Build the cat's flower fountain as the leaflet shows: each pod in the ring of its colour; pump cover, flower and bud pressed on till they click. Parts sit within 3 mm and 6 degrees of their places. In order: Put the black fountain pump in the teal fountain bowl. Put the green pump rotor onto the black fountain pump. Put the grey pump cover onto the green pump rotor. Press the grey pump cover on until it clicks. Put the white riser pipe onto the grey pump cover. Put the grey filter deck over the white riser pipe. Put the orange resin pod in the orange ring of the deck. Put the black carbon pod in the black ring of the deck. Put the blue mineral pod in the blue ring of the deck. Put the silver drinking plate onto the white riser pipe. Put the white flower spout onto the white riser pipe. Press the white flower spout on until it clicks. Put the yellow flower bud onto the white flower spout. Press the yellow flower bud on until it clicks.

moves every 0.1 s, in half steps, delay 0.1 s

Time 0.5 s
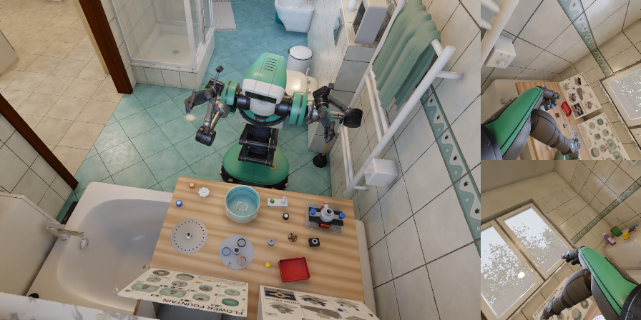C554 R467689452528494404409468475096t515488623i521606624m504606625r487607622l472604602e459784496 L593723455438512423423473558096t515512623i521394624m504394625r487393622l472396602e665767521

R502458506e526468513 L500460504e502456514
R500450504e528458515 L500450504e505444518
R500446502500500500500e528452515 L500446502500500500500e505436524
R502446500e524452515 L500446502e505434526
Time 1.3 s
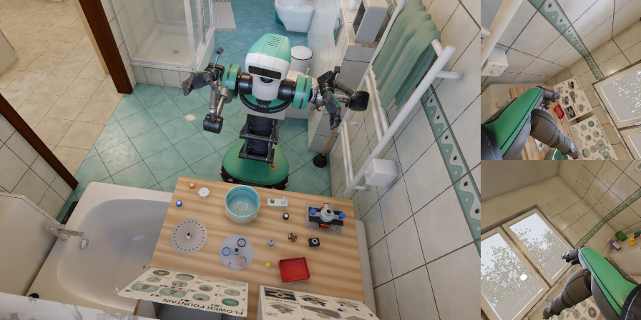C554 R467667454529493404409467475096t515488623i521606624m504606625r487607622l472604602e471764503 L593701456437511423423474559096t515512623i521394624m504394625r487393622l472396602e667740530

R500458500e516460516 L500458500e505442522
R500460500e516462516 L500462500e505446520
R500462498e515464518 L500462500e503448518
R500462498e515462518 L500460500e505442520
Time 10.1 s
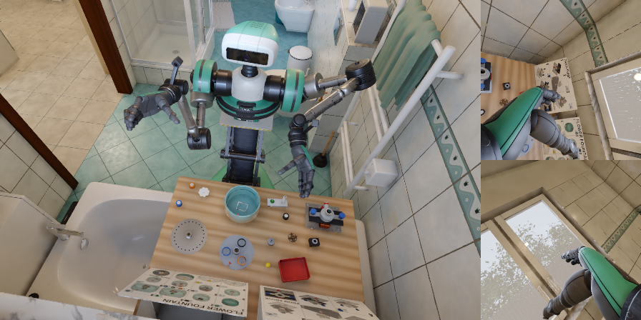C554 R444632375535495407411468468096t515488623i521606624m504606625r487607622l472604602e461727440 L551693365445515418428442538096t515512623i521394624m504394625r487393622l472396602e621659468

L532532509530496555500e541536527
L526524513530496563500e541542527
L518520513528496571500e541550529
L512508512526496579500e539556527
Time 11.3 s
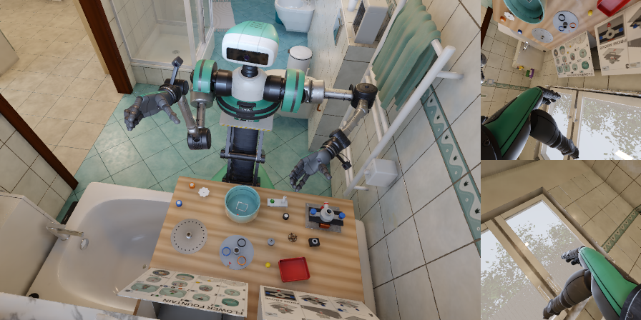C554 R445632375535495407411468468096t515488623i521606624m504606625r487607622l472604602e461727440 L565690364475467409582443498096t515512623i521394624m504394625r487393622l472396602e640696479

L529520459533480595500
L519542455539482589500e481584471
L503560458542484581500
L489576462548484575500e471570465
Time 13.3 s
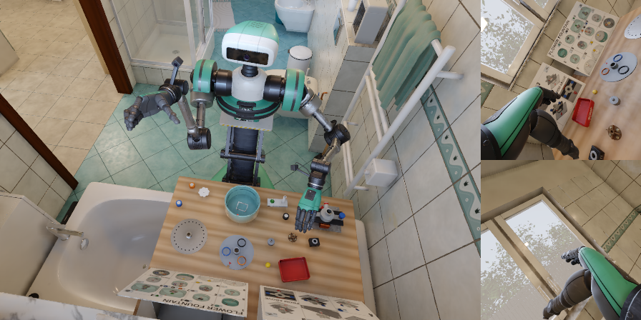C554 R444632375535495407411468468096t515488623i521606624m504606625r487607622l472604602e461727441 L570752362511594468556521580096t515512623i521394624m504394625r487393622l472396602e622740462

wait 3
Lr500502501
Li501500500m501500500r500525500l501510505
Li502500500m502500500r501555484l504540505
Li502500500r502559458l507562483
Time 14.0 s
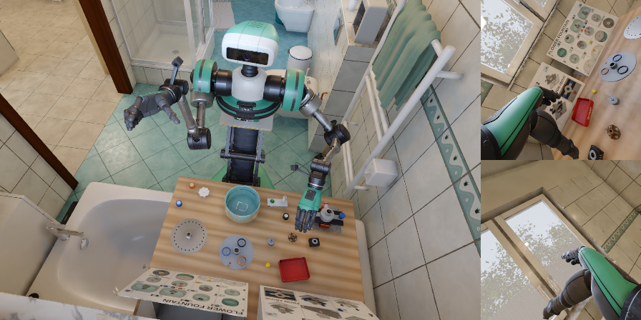C554 R444632375535495407411468468096t515488623i521606624m504606625r487607622l472604602e461727441 L570752362511594468556521581096t515512623i521394624m504394625r487401623l472398603e622740462

Lr502537446l506551456
Lr501512463l503523457
Ll500501476
Lr500499497l500499492
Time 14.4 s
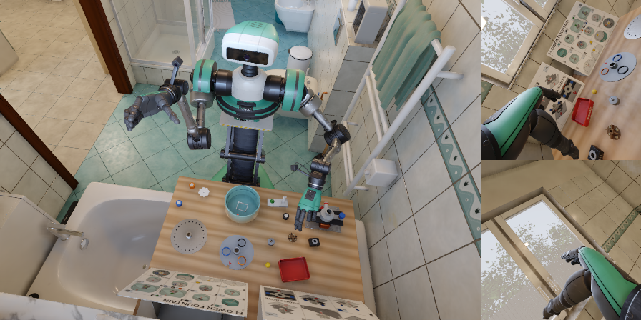C554 R444632375535495407411468468096t515488623i521606624m504606625r487607622l472604602e461727441 L570752362511594468556521581096t515512623i523394624m506394625r490460570l479463569e622740462

Lr500499499l500499497
Rr500498500
Ri501500500m501500500r500475500l501490505 Ll501500498
Ri502500500m502500500r501445484l504460505
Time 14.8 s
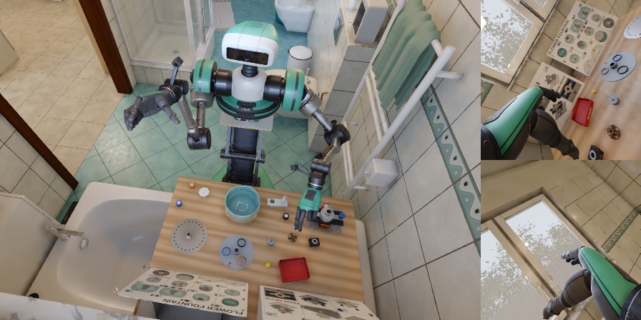C554 R444632375535495407411468468096t515488623i521606624m504606625r487604622l472604602e461727441 L570752362511594468556521581096t515512623i523394624m506394625r490460566l478461561e622740462

Ri502500500r502442458l507438483
Rr502463448l506449456
Rr501489463l503477457
Rr501499485l500498475
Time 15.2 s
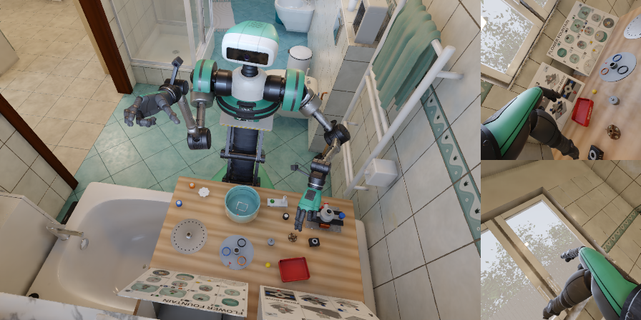C554 R444632375535495407411468468096t515488623i523606624m506606625r489540575l479538575e461727441 L570752362511594468556521581096t515512623i523394624m506394625r490460566l479461559e622740462

Rr501500495l500501494
R500504502500500502500t500503501i500494501m500497500l500501496 L502502500500498500500t500497501i500506501m500503500
R502522506504496510500t500509501i500488501m500491500r500500499e470520507 L508514498502490498500t500491501i500512501m500509500
R502542508509492520500t500512501i501486501m500488500e438536516 L516530496506480496500t500488501i501514501m500512500
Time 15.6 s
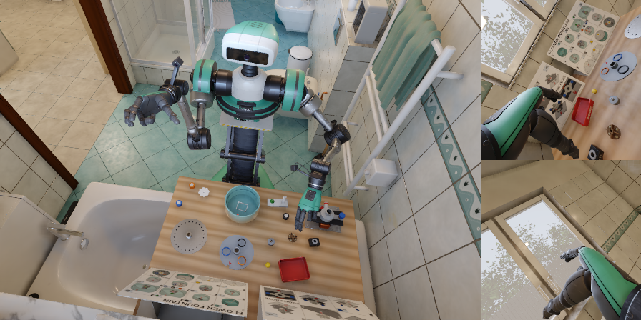C554 R445633375536495407412466468096t515489624i523601625m506604625r490540566l478539561e460727441 L571752361512594468554521581096t515511624i523399625m506396625r490460566l479461559e622740462

R500560510511488526500t500512500i501488500m500488500e417546528 L522548489508474494500t500489500i501512500m500512500
R500570510513486530500t500511500i500489500m500488500e403548543 L528562485508470494500t500489500i500511500m500512500
R502576510513486532500t500513500i500489500m500488500e398544553 L530568485510466494500t500487500i500510500m500512500
R504576512513484532500t500514500i500489500m500488500e416540554 L528568485510466492500t500493500i500504500m500510500
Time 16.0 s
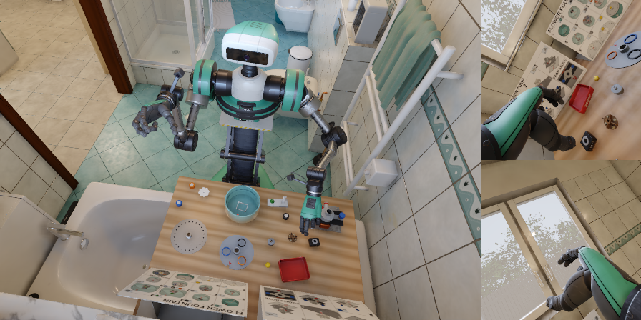C554 R445647377542511410423453458066t515505624i524585626m506588625r490540566l478539560e444736446 L576764359521595477537514592067t515495624i524415626m506412625r490460566l479461559e619744462

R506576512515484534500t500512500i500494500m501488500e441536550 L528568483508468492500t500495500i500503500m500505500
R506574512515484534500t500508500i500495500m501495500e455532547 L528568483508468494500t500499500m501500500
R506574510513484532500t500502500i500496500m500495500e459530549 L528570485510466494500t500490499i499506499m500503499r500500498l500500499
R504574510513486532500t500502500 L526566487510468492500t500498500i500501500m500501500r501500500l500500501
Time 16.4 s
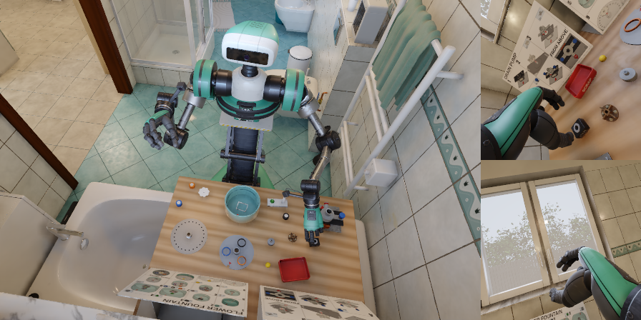C554 R447664380547531417441441445042t515519624i524575626m507576625r490540566l478539560e430745457 L583779356529595491513505599055t515489624i524420626m506418625r490460566l479461559e613748459

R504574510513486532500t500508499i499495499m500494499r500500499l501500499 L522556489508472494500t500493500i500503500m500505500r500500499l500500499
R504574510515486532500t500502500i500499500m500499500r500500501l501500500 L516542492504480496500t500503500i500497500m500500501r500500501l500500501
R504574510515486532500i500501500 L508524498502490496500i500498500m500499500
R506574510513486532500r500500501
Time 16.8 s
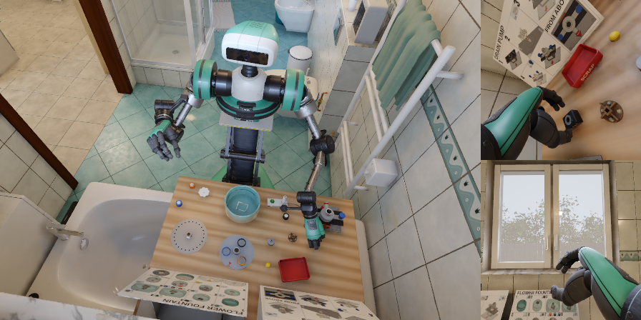C554 R448681382545550426463435434034t515523624i523572625m506572625r490540566l479539559e422750468 L587790354534594502495500600048t515484624i523421625m506421625r490460566l478461559e606751455

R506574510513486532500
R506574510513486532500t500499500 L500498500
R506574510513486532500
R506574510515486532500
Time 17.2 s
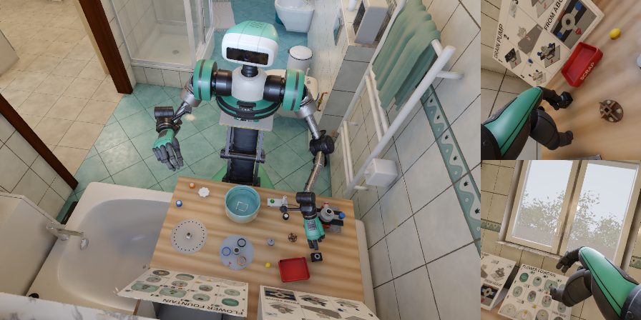C554 R449699385538566436486435425038t515521624i524573625m506573625r490540566l479539560e416752478 L587790354534594502495500600052t515487624i523420625m506420625r490460566l478461560e605751455

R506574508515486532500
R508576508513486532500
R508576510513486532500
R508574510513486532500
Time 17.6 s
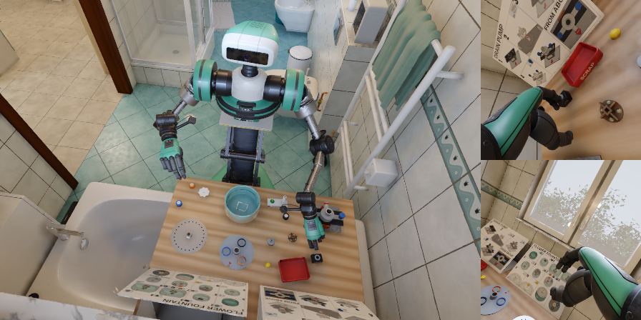C554 R450716387526580447509443418038t515520624i524573625m506573625r490540566l479539560e411752485 L587790354534594502495500600052t515487624i523420625m506420625r490460566l478461560e605751455

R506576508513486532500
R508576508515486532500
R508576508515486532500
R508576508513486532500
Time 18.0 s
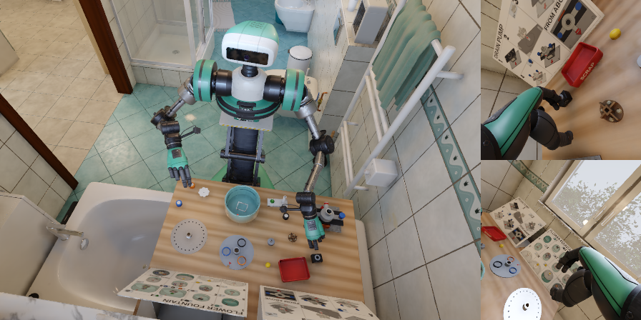C554 R451733389510590457530456415038t515520624i524573625m506573625r490540566l479539560e407750490 L587790354534594502495500600052t515487624i523420625m506420625r490460566l478461560e605751455

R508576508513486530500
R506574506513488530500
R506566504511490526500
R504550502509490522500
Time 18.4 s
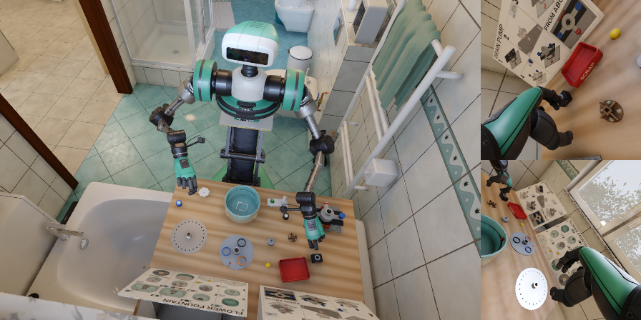C554 R452752391491594467548475416038t515520624i524573625m506573625r490540566l479539560e405749492 L587790354534594502495500600052t515487624i523420625m506420625r490460566l478461560e605751455

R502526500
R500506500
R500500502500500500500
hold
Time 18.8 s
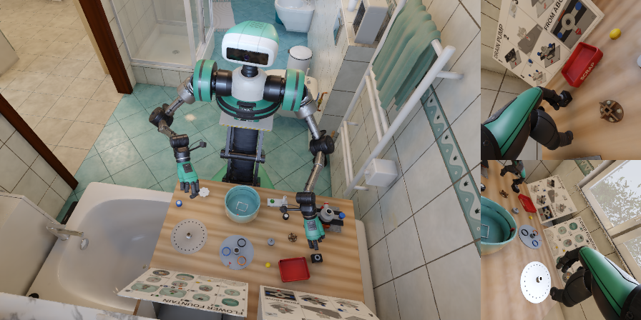C554 R452755391487594468552479417038t515520624i524573625m506573625r490540566l479539560e405748491 L587790354534594502495500600052t515487624i523420625m506420625r490460566l478461560e605751455

L500496496
L495486480500498500500
L493478460
L494484436500498500500
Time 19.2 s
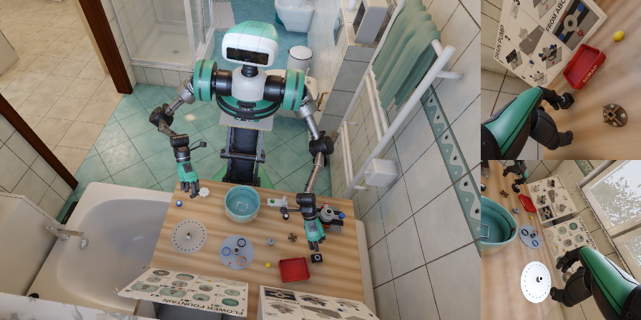C554 R453755391487594468552479417038t515520624i524573625m506573625r490540566l479539560e405748491 L587788351534594502494500600052t515487624i523420625m506420625r490460566l478461560e604751453

L500498422500498500500
L504514434
L507520458
L505514482498500500500
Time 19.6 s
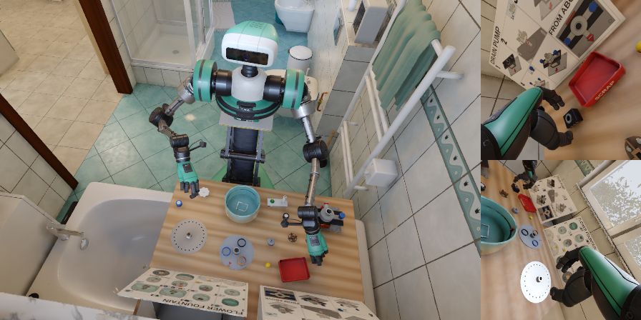C554 R452755391487594469552479417038t515520624i524573625m506573625r490540566l479539560e405748491 L587789337534594503492499600052t515487624i523420625m506420625r490460566l478461560e594746442

L504504496
R500498500
hold
hold
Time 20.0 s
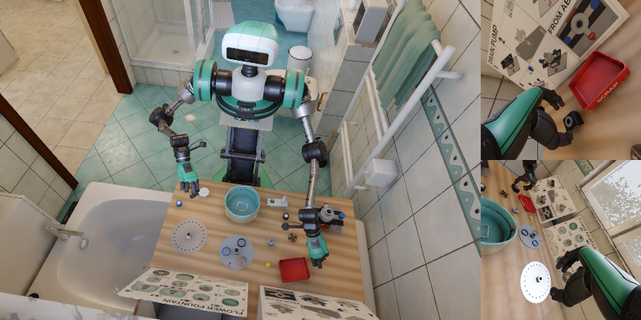C554 R452755391487594468552479417038t515520624i524573625m506573625r490540566l479539560e405748491 L588790335534594503492500600052t515487624i523420625m506420625r490460566l478461560e592745440

hold
L502500500
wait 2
L502502500
L508518500
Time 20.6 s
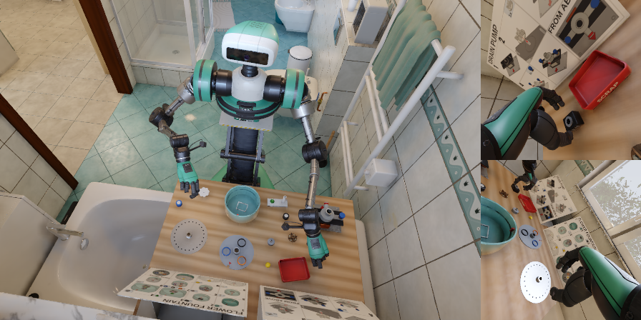C554 R452755391487594468552479417038t515520624i524573625m506573625r490540566l479539560e405748491 L588790335534594503492500600052t515487624i523420625m506420625r490460566l478461560e592745441

L514534500
L516540500
L514536502
L508522502498502500500
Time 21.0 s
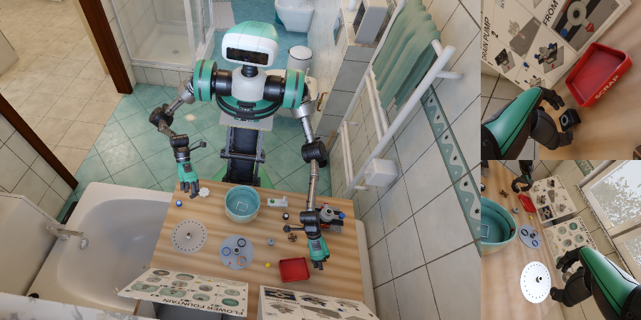C554 R452755391487594468552479417038t515520624i524573625m506573625r490540566l479539560e405748491 L591798335534594503492500600052t515487624i523420625m506420625r490460566l478461560e592746441

hold
hold
hold
Lt500497500i500503500m500503500
Lt500495500i500505500m500505500
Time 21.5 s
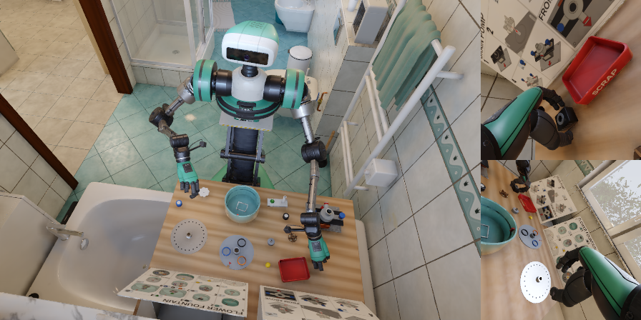C554 R452755391487594468552479417038t515520624i524573625m506573625r490540566l479539560e405748491 L592799335534594502493501600052t515487624i523420625m506420625r490460566l478461560e592746442

Lt500495500i500505500
Lt500496500i500505500m500505500
Lt500496500i500505500m500505500
Li500505500m500505500
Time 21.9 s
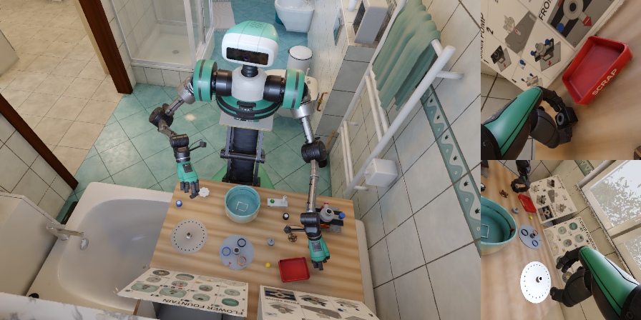C554 R452755391487594468552479417038t515520624i524573625m506573625r490540566l479539560e405748491 L592799335534594502493501600042t515482624i523425625m506425625r490460566l478461560e592746442

Lt500497500i500505500m500505500
Lt500497500i500505500m500505500
Lt500497500i500505500m500505500
Lt499500500i500501500m501500500
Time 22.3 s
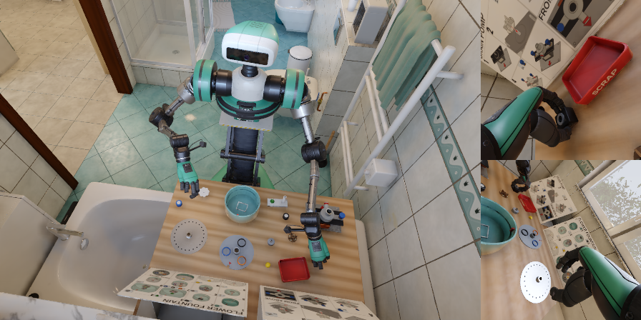C554 R452755391487594468552479417038t515520624i524573625m506573625r490540566l479539560e405748491 L592799335534594502493501600033t515479624i523431626m506431625r490460566l478461560e592746442

Lt500492499i500503499m500503499r500500498l501500499
Lt501483496i499507498m500506497r500500497l501500497
L498494500t502478494i499510497m499509496
L494470504r500500497l501500497
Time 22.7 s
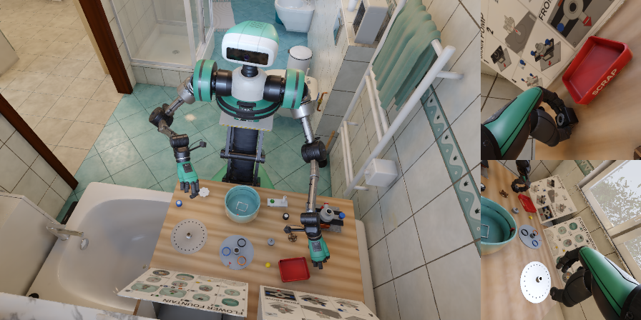C554 R452755391487594468552479417038t515520624i524573625m506573625r490540566l479539560e405748491 L592799335534594502493501600030t515477624i524433625m506432625r490460565l479461559e592746442

L488444508500502500500t502479495i499512497m499511497r500500497l501500497
L471428523500506500500r500500497
L451424539500508500500r500500497l500500498
L435432550502508500500i498511497r500500497l500500498
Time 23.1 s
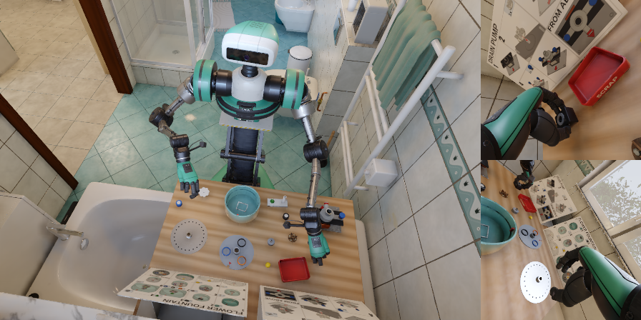C554 R452755391487594469552479417038t515520624i524573625m506573625r490540566l479539560e405748491 L588789338534594501495501600029t515477624i524433625m506433625r490460561l479461555e595747443

L428442556502508500500e514506514
L422452558502510500500r500499498l500499498
L420462560502510500500
L416470562502510502500
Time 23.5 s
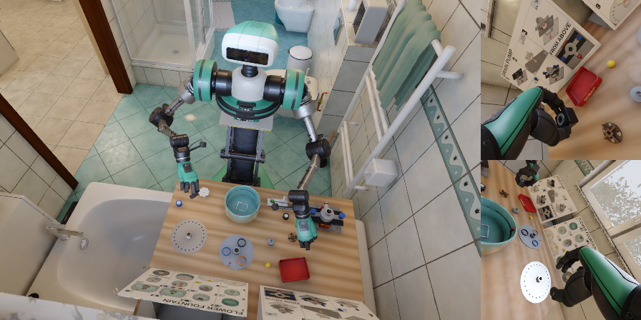C554 R452755391487594469552479417038t515520624i524573625m506573625r490540566l479539560e405748491 L573776349534594498502501600029t515477624i523433625m506433625r490460558l479461553e599749447

L416474564502512502500r500499499l500499499
L416478564502512500500
L414484565502510500500
L412490567502510500500r499499499l500499499
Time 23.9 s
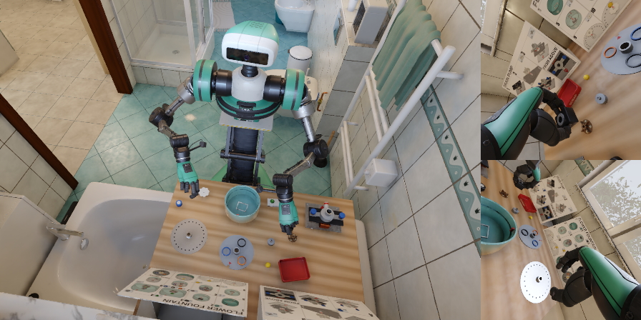C554 R452755391487594468552479417038t515520624i524573625m506573625r490540566l479539560e405748491 L555771363534594495511501599029t515477624i523433625m506433625r490459557l478459551e596752449

L412494567502510500500
L412502567502510500500
L414508567500510500500e466514501
L416516564500512500500
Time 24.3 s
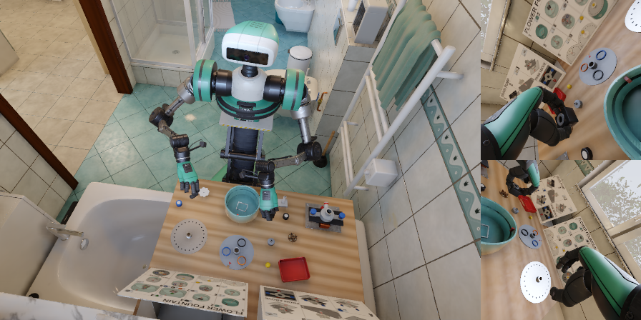C554 R452755391487594468552479417038t515520624i524573625m506573625r490540566l479539560e405748491 L536770377533594493518500598029t515477624i523433625m506433625r490458556l478458551e589756450

L418524562502512500500
L422538560502510500500
L428552554500508500500
L445564544500508502500
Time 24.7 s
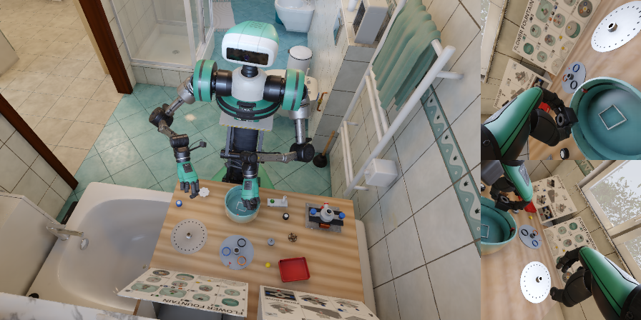C554 R452755391487594468552479417038t515520624i524573625m506573625r490540566l479539560e405749491 L518776391533594491526500596029t515477624i523433625m506433625r490458556l478458551e581760452

L463568531500508502500
L480564517
L492550506
L500526502
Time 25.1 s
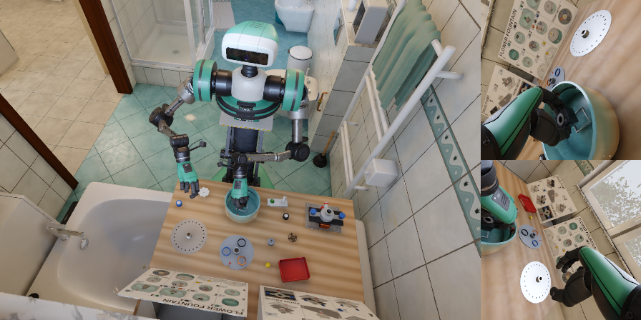C554 R452755391487594468552479417038t515520624i524573625m506573625r490540566l479539560e405749491 L509790398532594489531500595029t515477624i523433625m506433625r490458556l478458551e578764457

L502508500
L500500500
hold
hold
hold
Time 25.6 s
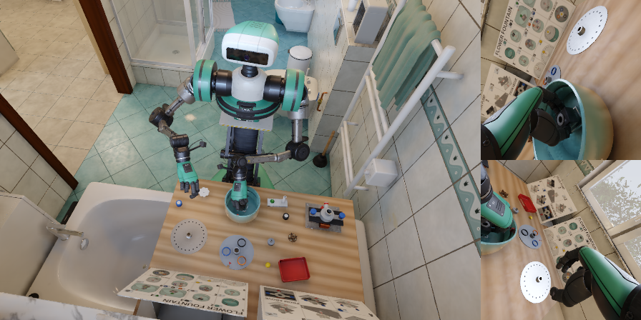C554 R452755391487594468552479417038t515520624i524573625m506573625r490540566l479539560e405749491 L509793398532594489531500595029t515477624i523433625m506433625r490458556l478458551e578765458

L502506498500502500500
L504512498
L502510500
L500502500
hold
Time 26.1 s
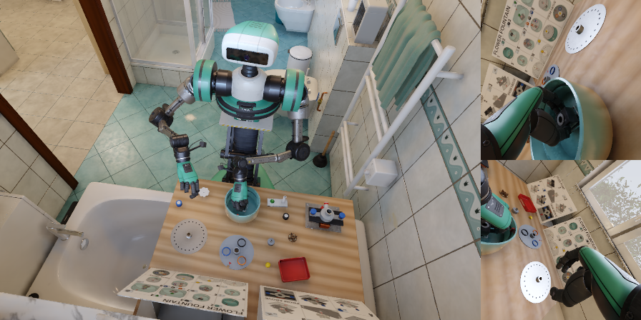C554 R452755391487594468552479417038t515520624i524573625m506573625r490540566l479539560e405749491 L509795398532594489532500595029t515477624i523433625m506433625r490458556l478458551e579765458

hold
hold
L500504500
L502508500498500500500
L502512500t501478494r500499500
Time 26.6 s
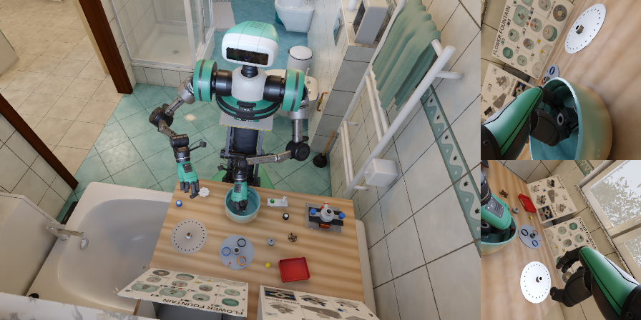C554 R452755391487594468552479417038t515520624i524573625m506573625r490540566l479539560e405749491 L509796397532594489532500595029t515477624i523433625m506433625r490458556l478458551e579765459

L500512500
hold
L500502500
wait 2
Lt500489498i500505499m500505498
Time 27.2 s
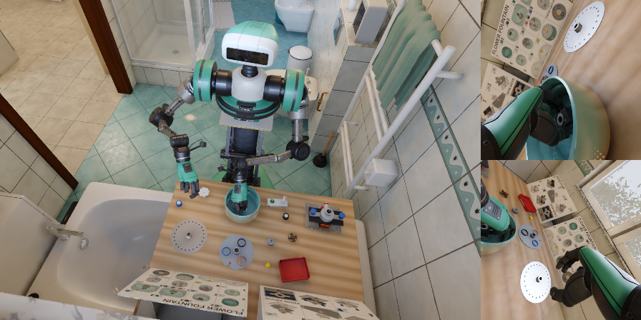C554 R452755391487594468552479417038t515520624i524573625m506573625r490540566l479539560e405749491 L509798397532594488532501595029t515477624i523433625m506433625r490457556l478458551e579765459

Lt500501500i500501500m500501500
Li500499500m500499500
Lt500501500i500498500m500498500
Lt500501500i500497500m500498500
Lt500502500i500497500m500497500
Lt500507500i500492500m500492500r500502503l500501503
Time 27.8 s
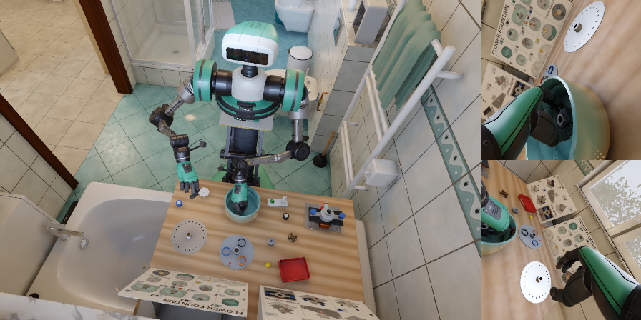C554 R452755391487594468552479417038t515520624i524573625m506573625r490540566l479539560e405749491 L509798397532594488532501595034t515480624i523431626m506431626r490457556l478458551e579765459

Lt500505500r500503504
Lt500502500r500502507l501502506
Ll501501503
L496486502r500500504e500494492
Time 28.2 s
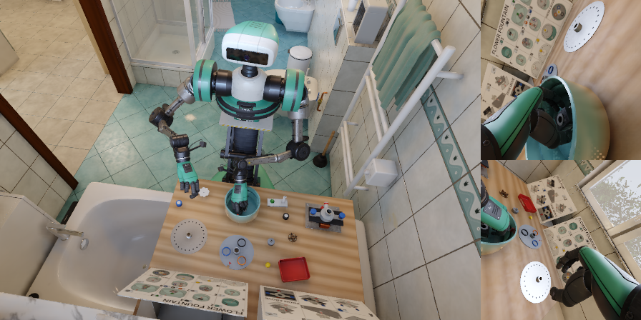C554 R452755391487594468552479417038t515520624i524573625m506573625r490540566l479539560e405749491 L509798397532594488532501595046t515485624i523423626m506423626r490460561l478460554e579765459

L490464504l500500502
R512492506500494500500 L502440500498504502500r500500502
R533480517500484502500 L528422491496510506500
R557472526500476504500 L555416480496516506500l500500502
